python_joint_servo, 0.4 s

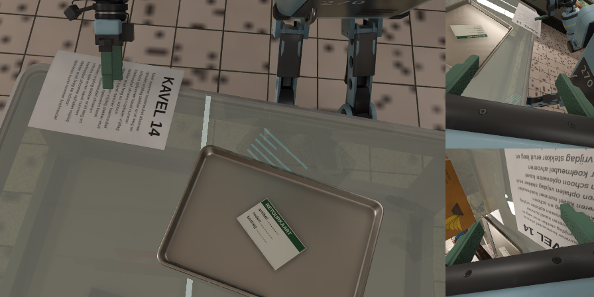R joints -10 29 79 137 -99 83 -103, 271 -546 933, 75 -2 -66, -66 3 -75, 110. L joints 99 41 -43 97 -51 78 -33, 487 102 1098, -22 -90 -38, -96 14 23, 110. Torso joints 364. Camera 942 -372 1949, -44 4 -90, 4 100 3
right.servo_j([-0.179, 0.500, 1.386, 2.384, -1.731, 1.456, -1.790])
right.gripper.move(0.110)
left.servo_j([1.720, 0.715, -0.758, 1.693, -0.886, 1.369, -0.578])
left.gripper.move(0.110)
torso.move(0.364)

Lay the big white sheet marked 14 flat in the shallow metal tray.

right.servo_j([-0.150, 0.208, 1.655, 2.284, -1.379, 1.495, -2.226])
